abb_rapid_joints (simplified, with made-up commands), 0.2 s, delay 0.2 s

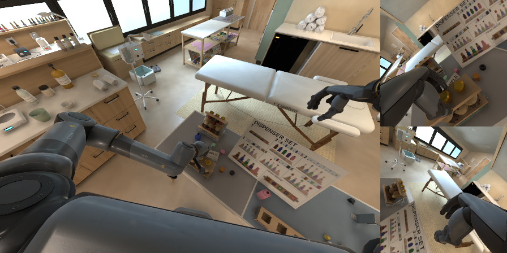R joints 56 117 -60 127 89 -42 32, 521 -388 1317, 0 0 -100, 100 9 0, 40, tips 16 19 124, 26 75 124, 6 75 125, -13 40 67. L joints 52 51 -100 123 4 -56 87, 405 6 1024, 0 -1 -100, -87 49 0, 37, tips 17 -20 123, 26 -74 124, 6 -74 124, -13 -40 66. Torso joints 902. Base. Camera 123 14 1649, 60 10 -79, 17 -99 0
T_ROB_R: MoveAbsJ [56.4,116.6,-59.9,127.4,88.7,-42.5,31.8], v10, fine, tool0;
T_ROB_R: g_MoveTo 39.9;
T_ROB_R: Set_thumb [16.4,18.7,123.9];
T_ROB_R: Set_index [26.1,74.8,124.4];
T_ROB_R: Set_middle [5.6,75.4,124.8];
T_ROB_R: Set_ring [-13.1,40.2,66.7];
T_ROB_L: MoveAbsJ [52.3,50.6,-100.1,122.9,3.7,-56.4,86.9], v10, fine, tool0;
T_ROB_L: g_MoveTo 37.1;
T_ROB_L: Set_thumb [16.9,-20.3,123.1];
T_ROB_L: Set_index [26.0,-74.0,124.1];
T_ROB_L: Set_middle [5.6,-73.8,124.4];
T_ROB_L: Set_ring [-13.1,-40.3,66.3];
Set_torso [902.2];
Set_base [0.0,0.0,0.0];

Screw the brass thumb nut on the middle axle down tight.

T_ROB_R: MoveAbsJ [56.4,116.7,-59.8,127.6,88.6,-42.6,32.0], v20, fine, tool0;
T_ROB_R: g_MoveTo 40.2;
T_ROB_R: Set_thumb [16.3,18.8,123.9];
T_ROB_R: Set_index [26.6,75.5,124.4];
T_ROB_R: Set_middle [5.6,74.9,124.0];
T_ROB_R: Set_ring [-13.1,40.2,66.8];
T_ROB_L: MoveAbsJ [44.3,39.3,-93.8,120.2,3.3,-86.0,108.1], v300, fine, tool0;
T_ROB_L: g_MoveTo 27.5;
T_ROB_L: Set_thumb [17.2,-28.9,122.6];
T_ROB_L: Set_index [25.9,-70.3,124.1];
T_ROB_L: Set_middle [5.6,-68.7,123.9];
T_ROB_L: Set_ring [-13.1,-40.3,64.5];
